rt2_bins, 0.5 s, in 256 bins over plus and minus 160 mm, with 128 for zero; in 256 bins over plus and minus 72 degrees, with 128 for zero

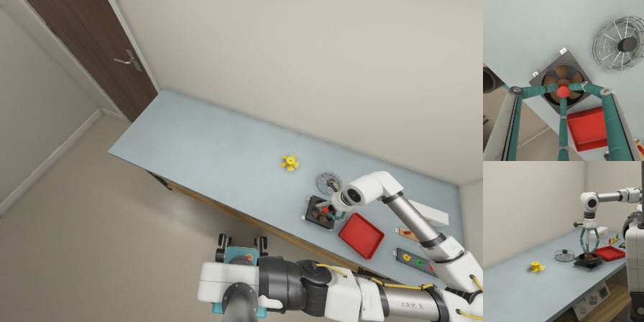R 324 -376 82, 0 0 -100, 5 -100 0, 26, tips 0 -20 199, 17 10 200, -17 9 200. Base. Camera 120 -6 935, 45 4 -89, 8 -100 -1

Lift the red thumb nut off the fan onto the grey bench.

0 128 128 130 128 128 183 245 128 139 124 114 120 122 142 120 122 128 128 128
